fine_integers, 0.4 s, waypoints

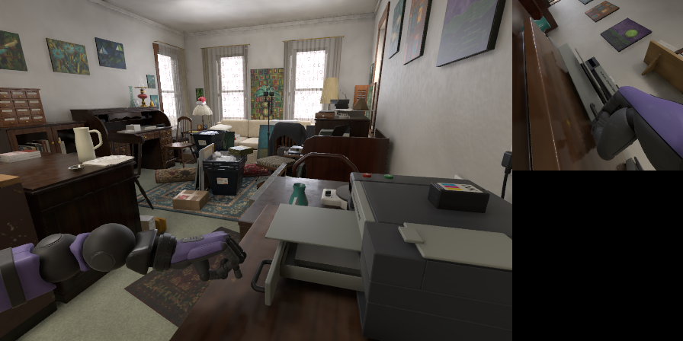R 547 -428 37, 14 -62 -77, 64 -53 55, 0, tips 22 45 80, 18 48 118, 6 36 87, -9 32 78, -20 32 71. Base. Camera 174 -595 370, 91 31 -28, 32 -95 -1
54734,-42778,3742,22791,9040,-1354,0,2194,4512,8019,1806,4781,11838,645,3630,8746,-909,3150,7830,-1974,3203,7096,0,0,0

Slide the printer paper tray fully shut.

54758,-44208,3745,22802,9046,-1341,0,2144,4507,8064,1759,4768,11829,642,3624,8653,-912,3143,7806,-1960,3203,7093,0,-1,0
